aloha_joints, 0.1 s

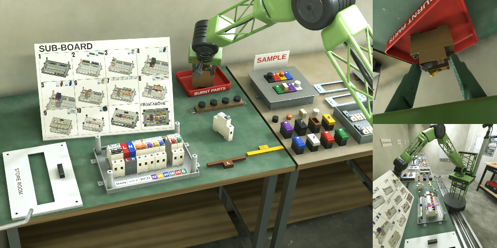R joints 12 46 86 -48 35 -94, 1007 -308 78, 27 -49 -83, 88 48 0, 56. Torso joints 566. Base. Camera 176 1213 1165, 40 -68 -61, -84 -54 5
[0.212, 0.796, 1.493, -0.838, 0.607, -1.643, 0.54, 0.566, 0.000, 0.000, 0.000]

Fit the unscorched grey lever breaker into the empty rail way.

[0.210, 0.781, 1.480, -0.811, 0.635, -1.665, 0.54, 0.566, 0.000, 0.000, 0.000]
